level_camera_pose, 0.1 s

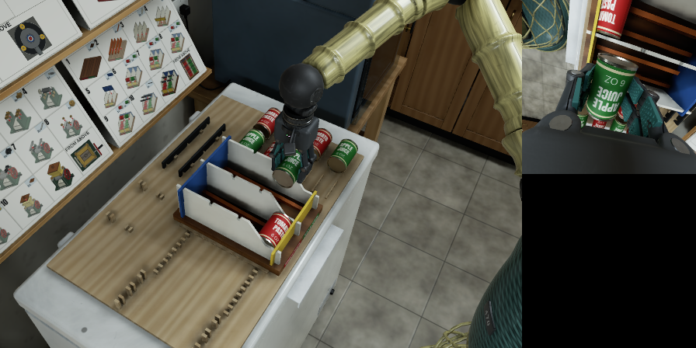R 103 851 776, 1 100 1, -86 0 51, 53. Camera 1884, 3 75 66, 100 -4 0
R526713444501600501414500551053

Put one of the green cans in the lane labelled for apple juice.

R525714440500600500414500551043
